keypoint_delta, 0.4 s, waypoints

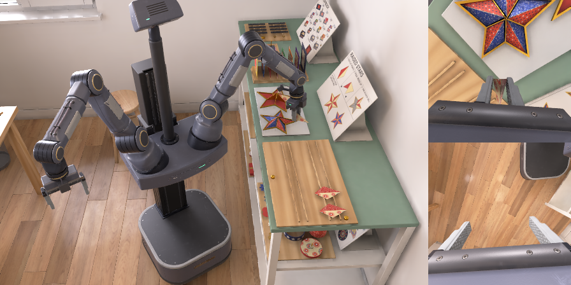R -536 1063 871, 0 100 0, 86 0 51, 110. L 366 1257 1511, 8 99 -7, 66 0 75, 24. Base. Camera 1355, -2 68 73, 100 3 0

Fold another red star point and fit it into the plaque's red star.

R500500500 L487500615478502514472502540 B500500500
